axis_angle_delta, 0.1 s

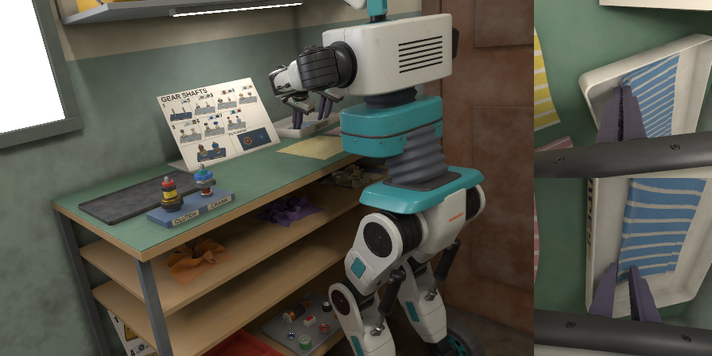R 719 -311 29, 44 -1 -90, 87 26 42, 18. L 662 -118 30, 46 -15 -87, 87 25 42, 3. Base. Camera -799 937 429, 81 -49 -31, -55 -83 -14

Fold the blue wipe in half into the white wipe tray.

right position: 0.0 0.0 0.0; rotation: -0.13 0.90 -0.41 0.1
left gripper: 1.8
